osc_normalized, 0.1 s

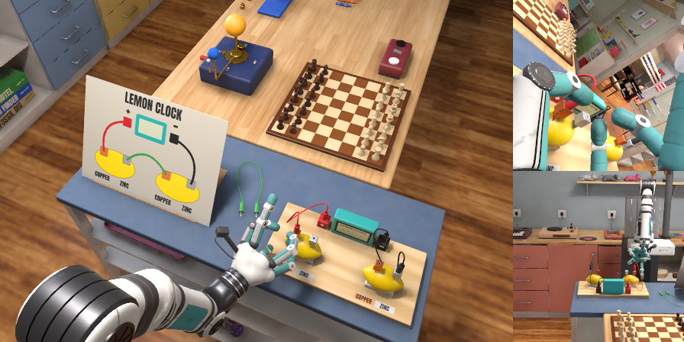R 651 -119 166, 95 -31 0, -31 -95 0, 28, tips 0 -22 132, 107 -35 134, 13 17 132, -12 18 132, -111 -36 131. Base. Camera 189 -261 1008, 55 26 -79, 42 -91 0

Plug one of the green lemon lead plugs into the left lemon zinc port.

[0.012, 0.032, 0.043, -0.148, 0.113, 0.027, 0.64, 0.000, 0.000, 0.000, 0.000, 0.000, 0.000, 0.000, 0.000, 0.000, 0.000, 0.000, 0.000, 0.000, 0.000, 0.000, 0.000, 0.000, 0.000]
